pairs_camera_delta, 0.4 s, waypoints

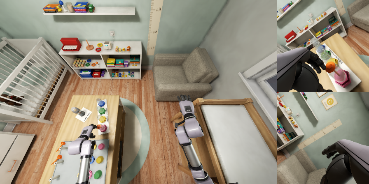R 315 92 677, 29 -3 96, -19 -98 3, 96, tips 15 -12 123, 26 105 124, 5 106 125, -16 106 122, -40 102 103. L -369 336 776, 1 49 87, 16 86 -49, 50, tips 15 -14 124, 23 -79 125, 5 -79 126, -11 -40 66, -27 -38 60. Base. Camera 1800, 0 -49 -87

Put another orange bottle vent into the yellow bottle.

R: position x=+0 y=+0 z=+0 | L: position x=-1 y=+0 z=+0 grip=+1 thumb thumb_x=+0 thumb_y=+0 thumb_z=+0 index index_x=+0 index_y=+0 index_z=+0 middle middle_x=+0 middle_y=+0 middle_z=+0 ring ring_x=+0 ring_y=+0 ring_z=+0 little little_x=+0 little_y=+0 little_z=+0 | base forward=-16 left=+13 turn_left=+3.2
